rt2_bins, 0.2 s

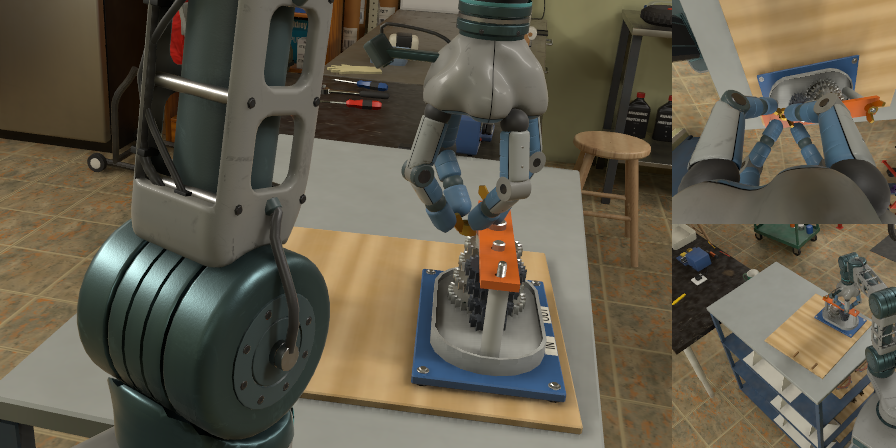R 477 -267 166, 0 0 -100, 54 -84 0, 33, tips 0 -25 157, 14 0 152, 0 27 157, -15 0 153. Base. Camera -221 -210 436, 92 8 -39, 11 -99 5

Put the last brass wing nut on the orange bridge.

0 113 112 125 129 127 134 226 128 128 128 128 128 128 128 128 128 128 128 128 128 128 128
